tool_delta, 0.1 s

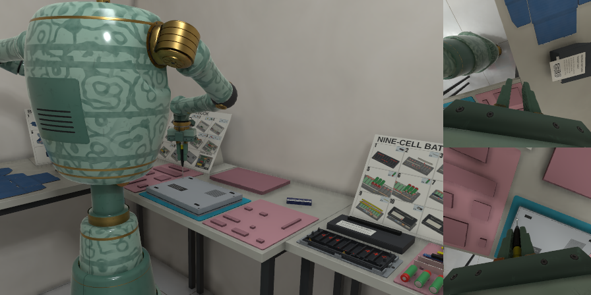R -158 388 1495, 1 100 0, 98 -1 -19, 14. L -585 307 1503, 0 100 1, -25 -1 97, 22. Base. Camera 506, 0 22 97, 100 -1 0

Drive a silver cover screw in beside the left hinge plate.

R499499501500500440487 L500500500
